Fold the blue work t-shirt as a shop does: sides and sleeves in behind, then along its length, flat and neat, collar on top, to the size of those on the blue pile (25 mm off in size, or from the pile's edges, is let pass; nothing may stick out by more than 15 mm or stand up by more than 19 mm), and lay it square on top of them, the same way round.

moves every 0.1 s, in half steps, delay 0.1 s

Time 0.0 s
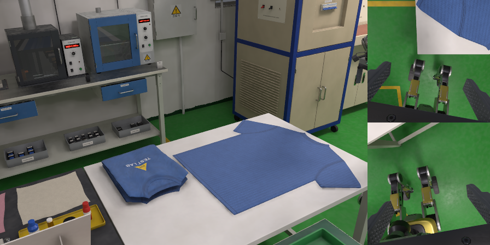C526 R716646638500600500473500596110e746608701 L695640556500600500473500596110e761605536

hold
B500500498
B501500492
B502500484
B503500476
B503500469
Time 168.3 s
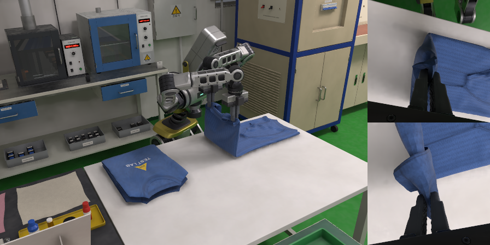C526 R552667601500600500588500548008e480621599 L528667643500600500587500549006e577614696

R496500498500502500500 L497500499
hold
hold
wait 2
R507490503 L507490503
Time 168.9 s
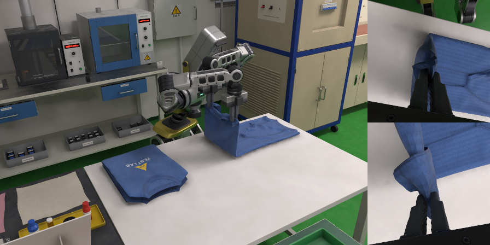C526 R551667600500600500588500548008e480621599 L528667643500600500588501548006e577614696

R511480507 L511480507
R515474509 L514474508
R517474508 L517474508
R518474510 L520474509
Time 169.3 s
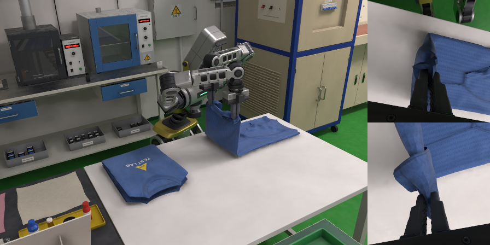C526 R553664602500600500588500548008e482620600 L530664644500600499588501548006e578614698

R522474512 L521472511
R525472513 L525472513
R527474514 L527472514502500499500
R529474517 L531474516
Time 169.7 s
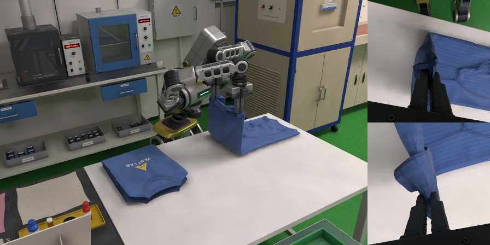C526 R558658604500600500588500548008e487618603 L534658646500600499588501548006e581612701

R532474518 L532474518
R538476519498498504500 L536476520498500504500
R541478521497498507500 L540478522497500507500
R545482524495500508500 L545482524495500508500
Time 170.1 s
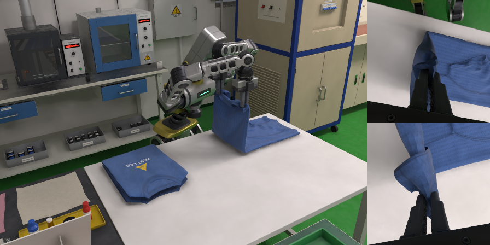C526 R565653608499600500588501548008e495616607 L541652650499600499588501548006e585612707

R545486524495500508500 L545486524495500508500
R545500524495500508500 L544498522497500507500
R543514523495500508500 L541512521498500508500
R538526519495500508500 L539526521498500508500
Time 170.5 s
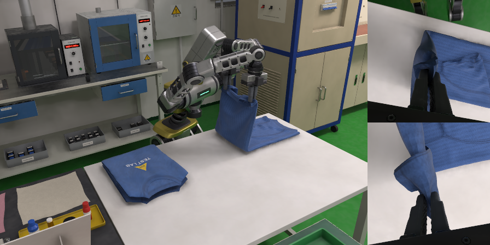C526 R574650613493600496587508548008e509615616 L550650656494600496587508548006e594614715

R535530518497500507500 L536530520495500508500
R532530518496500505500 L532530518496500505500
R530528514496500505500 L530528514497500507500
R526526512496500505500 L527526514497500507500
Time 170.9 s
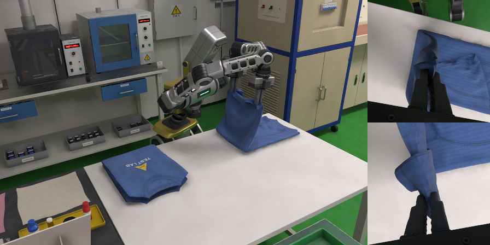C526 R582656617488599494587514548008e518619621 L558656660488599493587514548006e603619722

R525524513497500507500 L525524513
R522522512 L521520511498500504500
R519520512498500504500 L520520509498500504500
R517520508498500504500 L518520510498500504500
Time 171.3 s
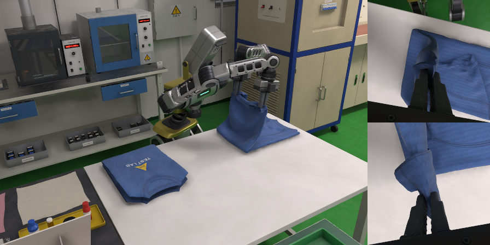C526 R587661620484598491586518547008e525623625 L563661663485598491586518547006e608624727

R515518509498500504500 L515518509498500504500
R510512505 L509512504
R503504501 L503504501
hold
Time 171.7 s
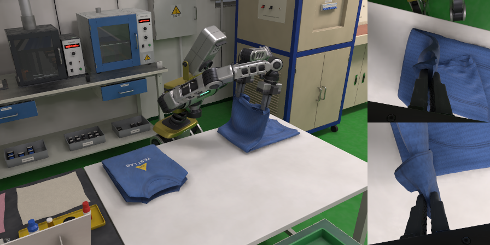C526 R590665622482598490586521547008e530626628 L567665664482598490586521547006e611628731

hold
hold
hold
L500498500
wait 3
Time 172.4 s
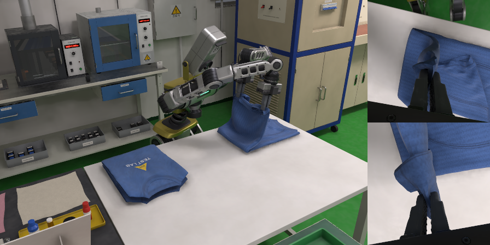C526 R590665622482598490586521547008e529626628 L567664664482598490586521547006e611628731

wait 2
R499500498 B500500501
L497500499 B500500503
R496500498500502500500 B501500504
R494500499 L497500499500502500500 B501500506
R492500495500502500500 L496500498 B501500508
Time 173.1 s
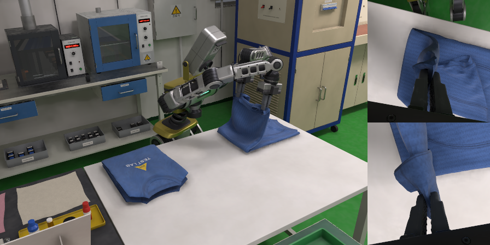C526 R590665622482598490586520547008e530626628 L567664665482598490585521548006e611628731

R492500495 L495500496500502500500 B501500509
R490500492500504500500 L494498494500504500500 B501500510
R488500491 L493500493e494494494 B501500512
R485500491500504500500 L491500494501504502500e494492494 B502500514
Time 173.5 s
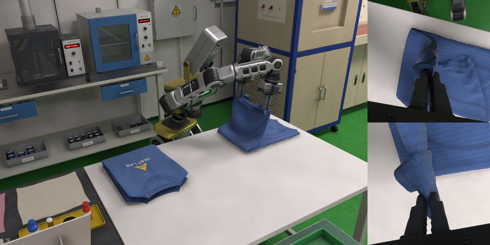C526 R591665623482598490585520548008e530625626 L567664665482598490585520548006e610627732

R484500489500504500500 L490500495500504500500e496496490 B502500515
R483500487501506502500 L490500492500506500500e497498488 B502500515
R479500485501506502500 L489500490500506500500 B502500516
R478498483498506501500e477486486 L488498489498506501500 B502500517
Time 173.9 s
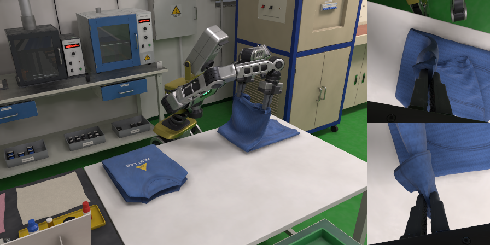C526 R592665624482598490585521549008e531623623 L568664666482598490585520549006e609626735

R478500483498506501500e477486486 L485500488498506501500 B502500517
R478500483500506500500e477488481 L486500490500506500500 B502500517
R477500481500506500500 L487500487500506500500 B502500518
R477498481500508500500 L487500487500506500500 B502500518
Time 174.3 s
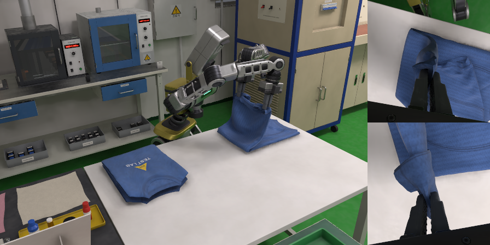C526 R592665624482598489584521549008e532621620 L568664666482598490584521549006e607626736

R476500484500508500500 L487500487500506500500 B502500518
R475500483500506500500 L487500487500508500500 B502500517
R477500481500506500500 L485500488500508500500 B502500516
R477500481500508500500 L485500488500506500500 B502500516
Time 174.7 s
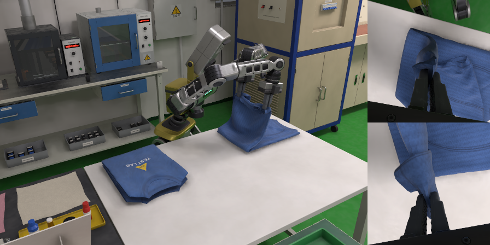C526 R592665624482598489584521550008e532619617 L568664666482598490585521549006e605625737

R478500483501506502500 L487500487500506500500 B502500515
R478498483501506502500 L488500489500506500500 B502500514
R481498484500506500500 L489500490500506500500 B501500513
R482500486500506500500 L489500490498506501500 B501500512
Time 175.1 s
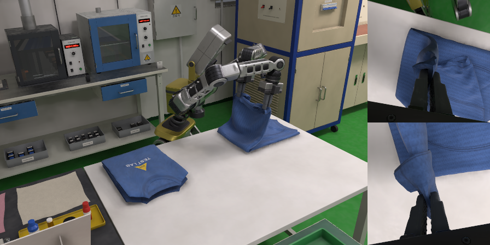C526 R592665624482598490585521549008e532618613 L567664666482598490585520549006e603625737

R482500486500506500500 L491500489 B501500510
R484500486 L492500491500504500500 B501500508
R487500487500504500500 L493500493500504500500 B501500507
R489500490 L494500494500504500500 B501500506
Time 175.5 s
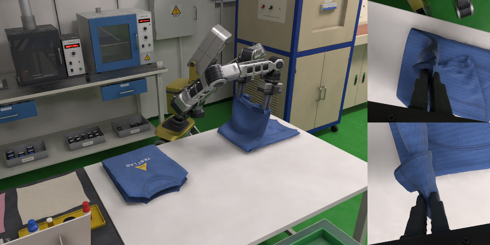C526 R591665623482598490585520548008e532617610 L567664665482598489585521548006e602625737

R491500494498502501500 L496500493 B501500504
R492500495498502501500 L495500496500502500500
R494500494500502500500 L496498498500502500500
R497500495500502500500 L498498497
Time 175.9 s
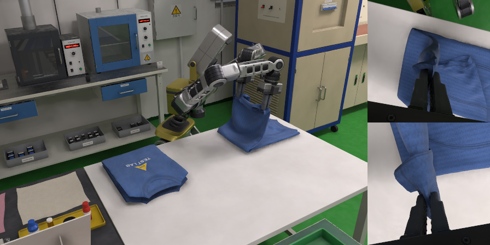C526 R591665622482598490585521548008e531617609 L567664665482598490586521548006e602625737

R497500495500502500500 L498500497
hold
hold
hold
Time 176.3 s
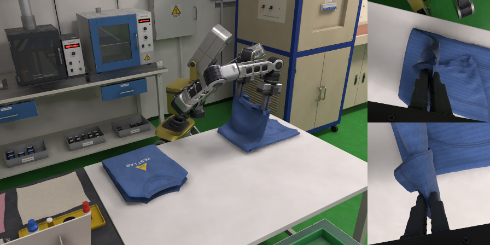C526 R590665621482598490586521547008e531617609 L566664664482598490586521547006e602625736

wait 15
R508504505 L508504505
R514506508 L514508508
R518508510 L518510510
R516510511501500497500 L516510511502500499500
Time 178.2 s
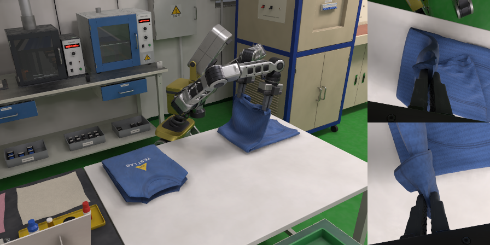C526 R592666623482598490586521547008e533618610 L569666666482598490586521547006e603626738

R517510513 L516510511
R519510512 L519510512501500497500
R522512512502500499500 L522512512
R522514512 L522514512502500499500
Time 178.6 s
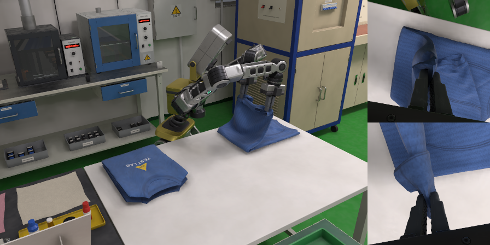C526 R596668625483598490586520547008e535619611 L572668668483598490586519547006e604627740

R522514512 L522516512
R523516514501500497500 L523516511502500499500
R523518514 L525518513501500497500
R525520513 L526518515
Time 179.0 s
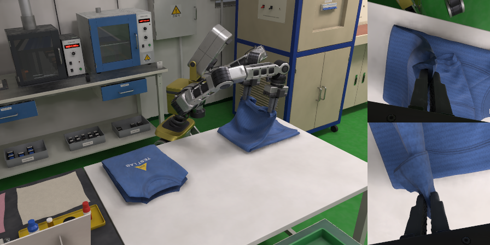C526 R601672628484598492586518547008e540621614 L578672671484598491586518548006e606630744

R526522515 L526522515
R527522516 L526524515
R527524516 L526524515
R527526516 L527526516
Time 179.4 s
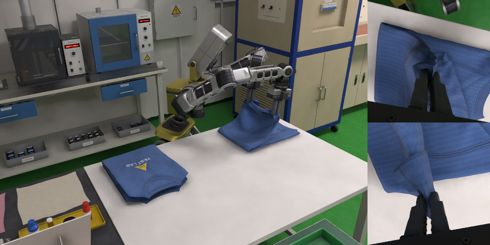C526 R606676631484598491586518547008e544624617 L582676674485598491586518548006e608633747

R526530515 L527528516
R526530515 L527530516
R526530515 L526530515
R527530516 L526530515
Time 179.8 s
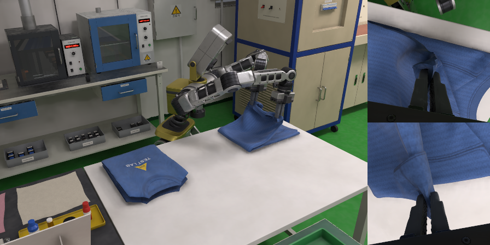C526 R612682635484598491586518547008e550628621 L588682677485598492586517547006e610637752

R526532515 L526530515
R526532515 L526530515
R525528513 L526528515
R525528513 L525528513
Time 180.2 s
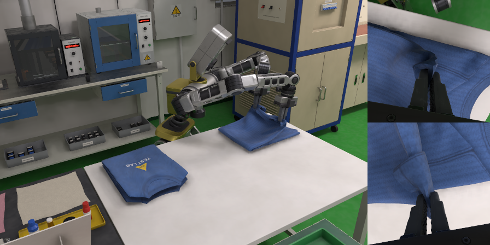C526 R617689638484598492586518547008e555633625 L594689681485598491586518547006e612641756

R523526514 L522528512
R522526512 L522526512
R519524512 L521524511
R518524510 L518524510
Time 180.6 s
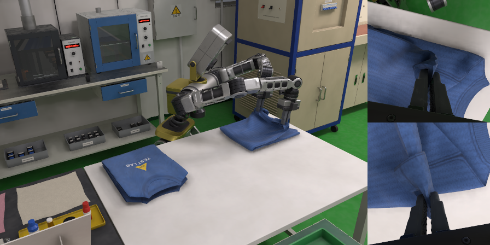C526 R622694641484598492586518547008e559639630 L598694683485598492586518547006e612645760

R518522510 L518522510
R517522508 L516520511e499504510
R517520508 L515520509
R514518508 L514518508
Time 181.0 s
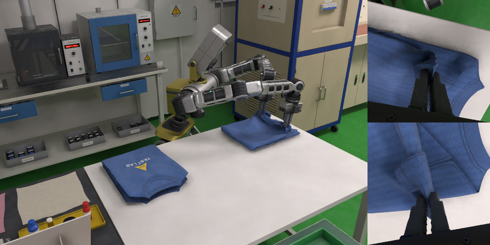C526 R626699643484598491586518547008e563645635 L602699686485598492586517547006e613647762

R515518509 L514518508
R514518508 L514516508
R511518507 L514516508
R510514505 L511514507
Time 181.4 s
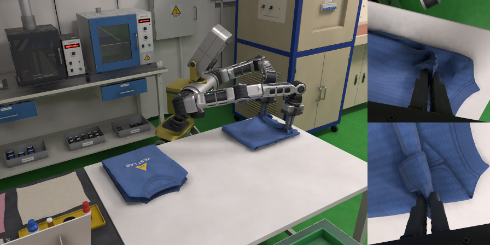C526 R629703645484598492587518547008e565651641 L605703687485598491586518547006e613649764

R508508505 L508508505
hold
R500500500 L500500500
hold
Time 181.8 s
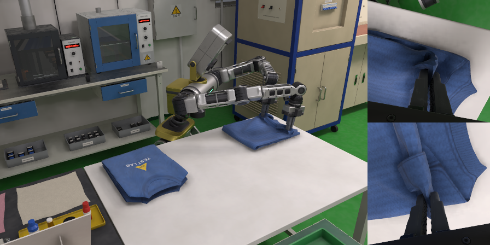C526 R630705646484598491586518547008e566656647 L606704688485598491586518547006e613650765

hold
hold
R500502500502500499500 L503502501502500499500
L504504502
R500502500502498496500 L506504501502500496500
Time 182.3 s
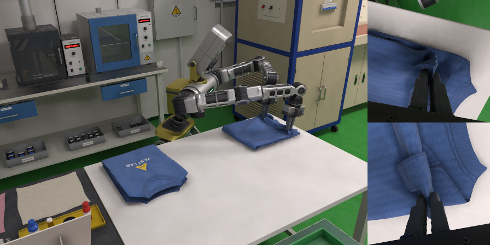C526 R630705646485599492587517547008e566655646 L606705688485599492586517548006e613650765

R503504501 L507504503
R500504500502500496500 L507504503502500496500
R501504502 L506504506
R500500500501500497500
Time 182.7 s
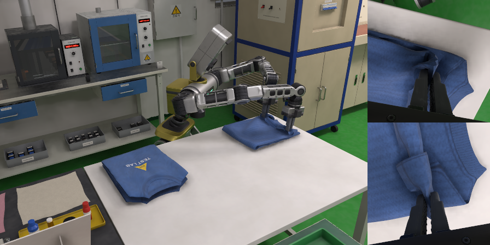C526 R630706646487599493587515548008e565652641 L608706689487599494587514548006e613650765

hold
hold
hold
hold
R500500500500500500540 L502502499500500500540
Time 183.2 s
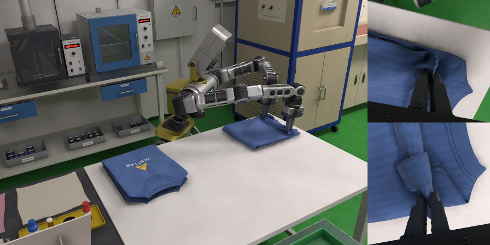C526 R630706646488599493587514548008e565651639 L608706689488599494587514548006e613650765

R500500500500500500540 L502502499500500500540
R500500500500500500540 L500500500500500500540
R500500500500500500516 L500500500500500500519
hold
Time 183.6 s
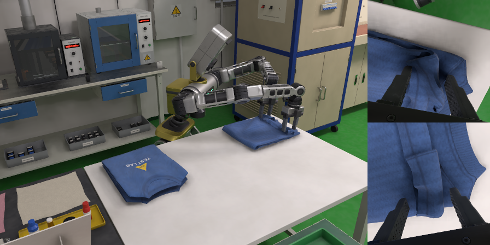C526 R630706646488599493587514548064e565651639 L608706689487599494587514548064e613650765

L500500500
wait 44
L500500500501500497500
R501496497504500495500 L497496499503500493500
R498492497507500489500 L493492497505502490500
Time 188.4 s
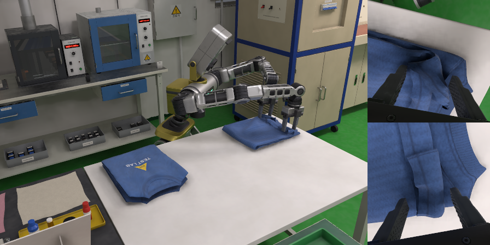C526 R630706646488599493587514548064e565651640 L608706689488599494587513548065e613650765

R495492496508500486500 L492492495508502486500
R497494499508500486500 L495494496507500484500
R500496500508500486500 L499496498507500484500
R499498498509500485500 L497500499509500485500
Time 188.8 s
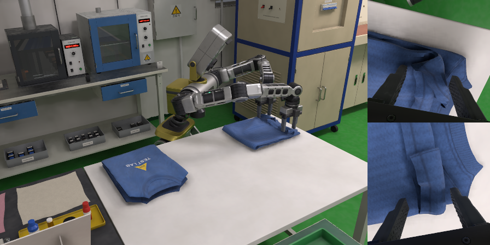C526 R629704645497600498587503549064e561644629 L607704688498600498588503548065e613647761

R497506499510502482500 L497506499508500483500
R500512500510502482500e476482461 L499512498508500483500
R501512502508500486500 L501512502509500485500
R503508501507500489500 L503510501508500486500
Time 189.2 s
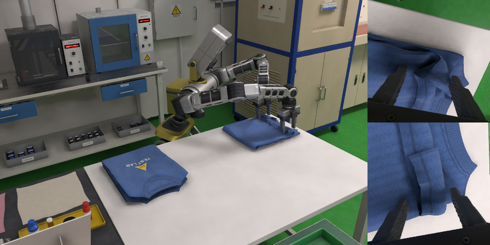C526 R629705645510599506587489548064e556640620 L607705688510599505587489547065e613644757

R507504503504500491500 L507504503504500491500
R511502507501500494500 L511502507502500496500
R518502510501500497500 L519500512
R523500511503500498500 L525502513501500497500
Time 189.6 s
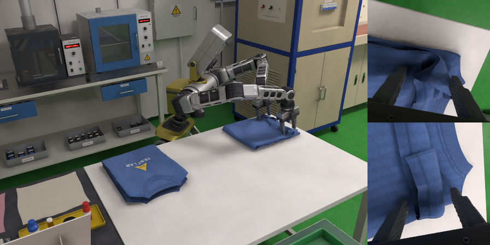C526 R630707646516598509586482547064e555640618 L608707689517598509586481547065e612643754

R527500514 L527500514
R528502515501500497500 L527500514501500497500
R526502515501500497500 L527500514502500496500
R525500513502500496500 L525500513
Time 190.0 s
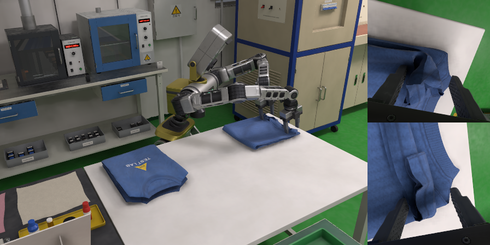C526 R636707649517598510586480547064e558643622 L613707692518598509586480547065e612644758

R525500513 L525500513502500496500
R526500515502500496500 L526502515502500496500
R525502513 L525502513502500496500
R523502511501500494500 L523500511e497496511
